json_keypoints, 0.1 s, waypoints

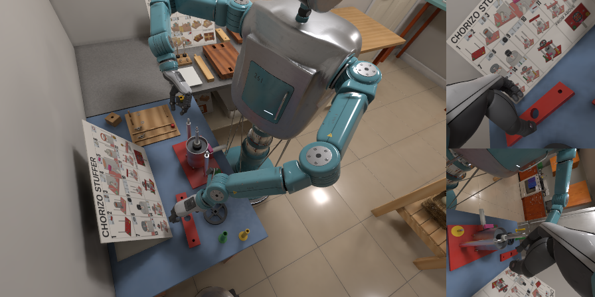R 415 -181 253, 45 15 -88, -22 97 5, 12, tips 15 28 124, 16 67 125, 6 44 74. L 610 92 67, 0 0 -100, -91 42 0, 60, tips 15 -10 124, 21 -84 125, 4 -84 125. Base. Camera 730 286 840, -45 -33 -83, -70 71 10
{"right": {"points": [360.7, -198.6, 358.8, 418.3, -196.9, 252.3, 411.2, -165.4, 253.9], "thumb": [15.0, 27.9, 124.1], "index": [15.6, 66.6, 125.2], "middle": [6.5, 43.7, 74.1]}, "left": {"points": [610.1, 92.4, 186.8, 573.6, 109.2, 66.9, 645.6, 75.5, 66.6], "thumb": [14.7, -9.5, 124.0], "index": [20.8, -83.9, 125.0], "middle": [3.8, -84.1, 125.2]}, "base": [0.0, 0.0, 0.000]}

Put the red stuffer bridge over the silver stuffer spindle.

{"right": {"points": [383.6, -222.1, 380.4, 422.0, -239.1, 266.8, 427.6, -207.7, 268.5], "thumb": [14.8, 28.2, 124.1], "index": [15.2, 65.5, 125.1], "middle": [6.4, 43.4, 73.8]}, "left": {"points": [610.9, 90.8, 176.9, 575.5, 108.8, 56.8, 647.2, 74.0, 56.9], "thumb": [14.8, -9.7, 124.0], "index": [20.7, -84.1, 125.0], "middle": [3.9, -84.3, 125.1]}, "base": [0.2, 0.6, 0.000]}
